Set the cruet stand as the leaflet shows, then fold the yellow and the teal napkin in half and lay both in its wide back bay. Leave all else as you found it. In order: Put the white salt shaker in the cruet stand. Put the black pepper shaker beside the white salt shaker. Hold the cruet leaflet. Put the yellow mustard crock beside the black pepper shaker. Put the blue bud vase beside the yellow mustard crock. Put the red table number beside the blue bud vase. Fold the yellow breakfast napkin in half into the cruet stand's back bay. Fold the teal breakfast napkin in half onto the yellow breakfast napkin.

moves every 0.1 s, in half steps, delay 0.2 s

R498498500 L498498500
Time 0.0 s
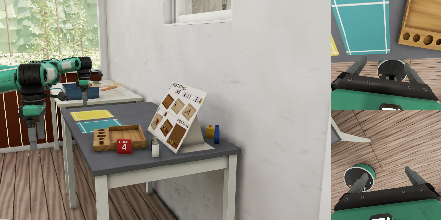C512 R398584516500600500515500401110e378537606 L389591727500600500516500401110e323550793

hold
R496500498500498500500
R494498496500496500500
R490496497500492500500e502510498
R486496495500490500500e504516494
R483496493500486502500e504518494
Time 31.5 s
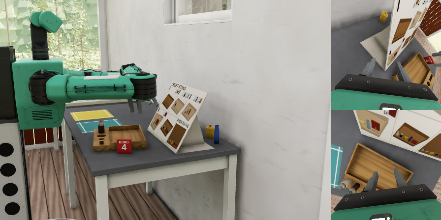C512 R465597683514598515573500432046e479549586 L485598746544565438445465424060e372569810

R557502453509530489500 L508502497477522490500
R557504453507530489500 L508502497477522492500
R551510458507528487500 L508504497477522494500
R545518460505526488500 L506504500476522496500
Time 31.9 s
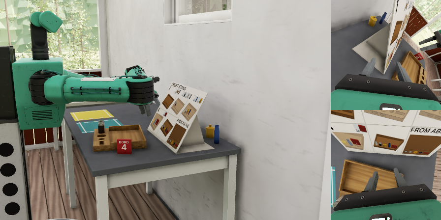C512 R478597673525595517555500416046e477550573 L487599745537550422431458441060e375576807

R528524474504516494500 L506502500476520496500
R515524487502508498500 L506502500478520496500
R506514494e500500498 L506502500484514497500
R500504498 L506504500490508501500e525506486
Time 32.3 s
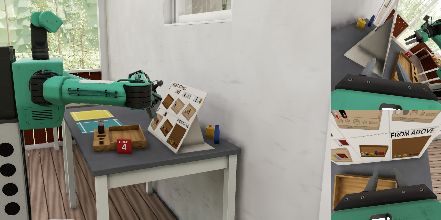C512 R487602666534593515541500409046e474553565 L489600746525533409421452461060e381584802

L502500500494504500500
hold
L498502498
hold
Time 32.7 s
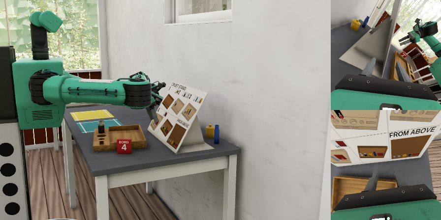C512 R487603666534593515540500408046e474552565 L490601746519526405419450470060e386586799

R498498498
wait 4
L498496498
hold
hold
hold
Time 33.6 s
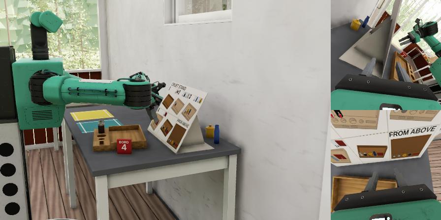C512 R487603666534593515540500408046e474552565 L490601746519526405419450469060e386587799

L499502488
L500506476
L503510460
L504512450500502500500
L504512454
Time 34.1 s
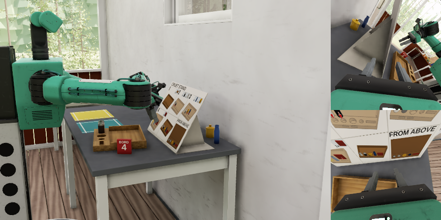C512 R487603666534593515540500408046e474552565 L490602743520526406419450469060e386587799

L503510462
L504506470
L502504478
hold
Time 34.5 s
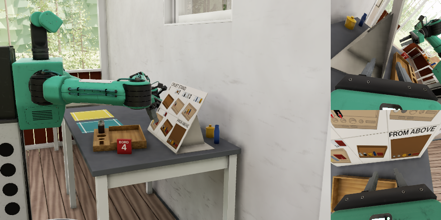C512 R487603666534593515540500408046e474552565 L492604734519526405419449470060e388590796

hold
L498498500
Le502492502
hold
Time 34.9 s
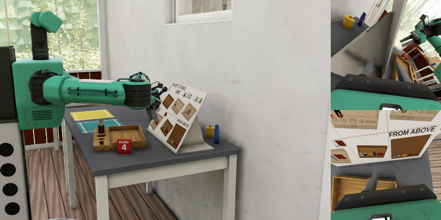C512 R487603666534593515540500408046e474552565 L492605731519526405419449470060e389591795

hold
L498500498500500500460
L498498498500500500460
L498498498500500500460
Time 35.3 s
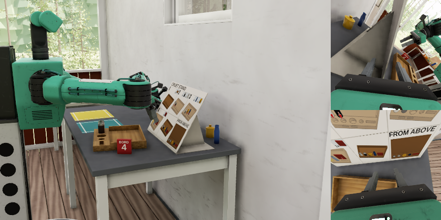C512 R487603666534593515540500408046e474552565 L492605731519526405419450470060e389590796

L498498498500500500470
hold
hold
hold
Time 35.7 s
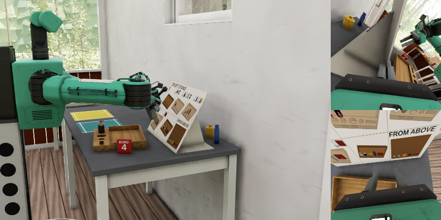C512 R487603666534593515540500408046e474552565 L492605731519526405419449470003e389590796

hold
L495496510
L490494523
L483494541
L478494554
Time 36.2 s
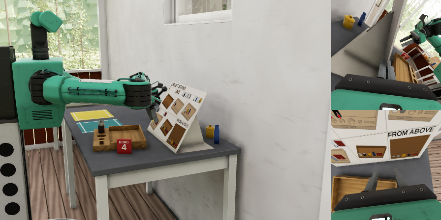C512 R487603666534593515540500408046e474552565 L492605733518526405419449470003e389590796

L473494566
L472496572e471490518
L470496577e471486518
Re500508502 L470496577e473488516
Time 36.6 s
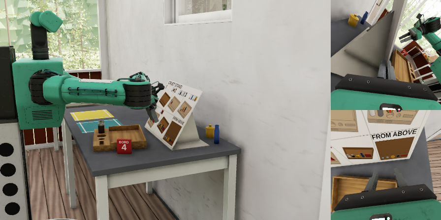C512 R487603666534593515540500408046e474552565 L487604745518527406419449470003e384589799

L470496577
L470496575
L470496575
L470496577
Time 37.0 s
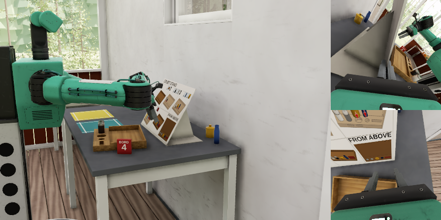C512 R487603666534593515540500408046e474553565 L480605763518527406419449470003e378585803

L470496577e489488509
L470496575
L470496575
L471496570
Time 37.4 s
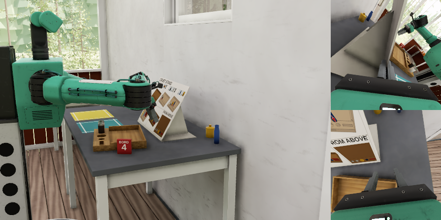C512 R487603666534593515540500408046e474553565 L474605780518527406419449470003e374583805

L473496566
L476496556
L483496539
L488496525
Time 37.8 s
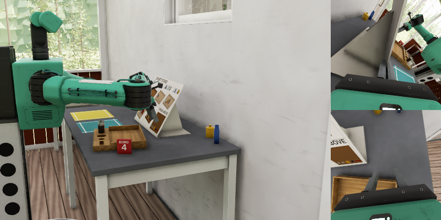C512 R487603666534593515540500408046e474553565 L468605796518528406419449470003e374581806

L495494510
L498494502e504494500
hold
L498496496496500498500
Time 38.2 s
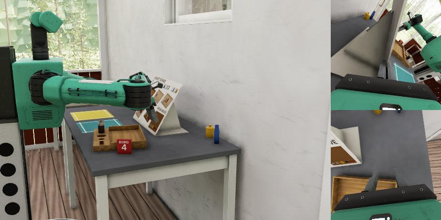C512 R487603666534593515540500408046e474553565 L466604801519528406419449469003e375581806

R500500500500500500535 L498496496494500498500
R514500505
R533500511 L500496498496500496500
R556502524500500498500
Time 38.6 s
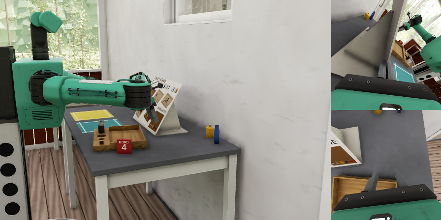C512 R488603666534593515540500408059e474553565 L466604801519527406420449470003e375580806

R575502532
R589502537502500498500e511498543
R595502539e512498547 Le502502496
R597502541e510500551
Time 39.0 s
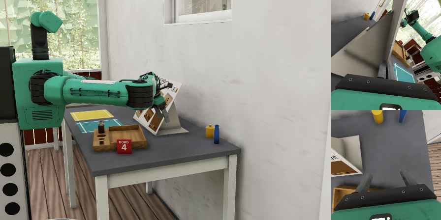C512 R502604672534593515540500409081e476554570 L466605801519527406419450469003e375580806

R599500540 L498494496494500496500
R599504540502500496500
R598502543
R597502541
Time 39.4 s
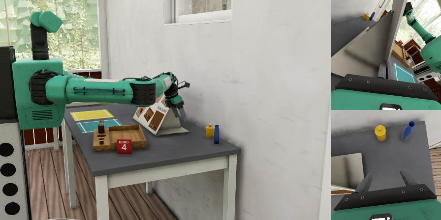C512 R524605681535593515540500408081e478554582 L466605801519526405419449470003e375580806

R597504541e501500590
R597506541502500496500
R595508541
R579516532
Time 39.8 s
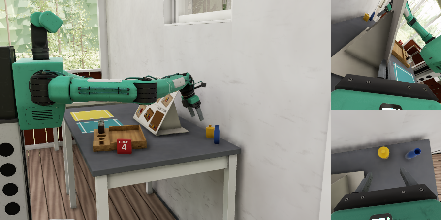C512 R546607691535592516540500409081e479555599 L466605801519526405419449470003e375580806

R560520523
R533520511
R512516505
R504508498
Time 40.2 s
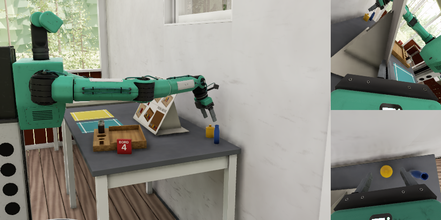C512 R561611698536592516541500409081e475558622 L466605801519526405419449470003e375580806

hold
R498498498
hold
hold
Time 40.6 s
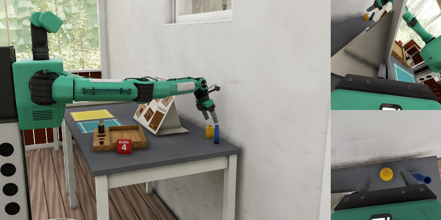C512 R562613698537592516540500409081e474559625 L466605801519526405419449470003e375580806

hold
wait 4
R498514498
R498532498
R498546498
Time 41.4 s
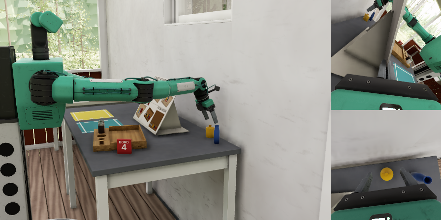C512 R562613698537592516540500409081e474559625 L466605801519526405419449470003e375580806

R498550498
R498542498
R498528496500500498500
R498512496
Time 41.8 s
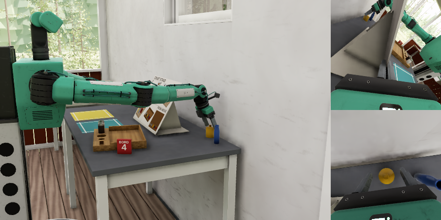C512 R562625698536592516540500408081e473565628 L466605801519526405419449470003e375580806

hold
hold
hold
R496498498500500500460
R496498498500500500460
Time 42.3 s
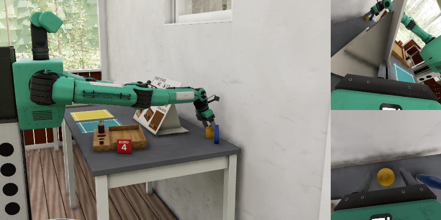C512 R562626698537591516540500408081e473566628 L466605801519526405419449470003e375580806

R498498498500500500460
R498498498502500500460
R498498498502500500490
R498498496500500500490
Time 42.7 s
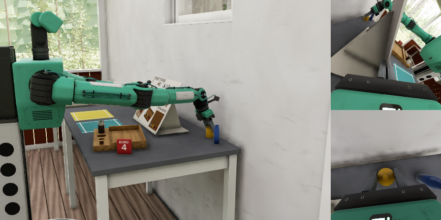C512 R562626698537591516540499408046e472566628 L466605801519526405419449470003e375580806

R498498496500500500490
hold
hold
hold
